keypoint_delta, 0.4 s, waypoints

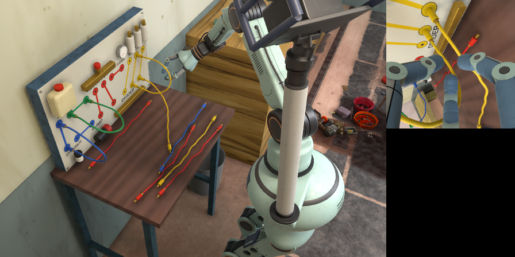R -107 968 1329, -80 59 -12, 58 69 -43, 20, tips 0 -18 147, 16 8 146, -15 9 147. Base. Camera 1948, 0 70 72, 100 -1 0

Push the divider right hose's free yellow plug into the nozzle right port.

R552501475518499422531510453t500500500i500500500m500500500 B500500500
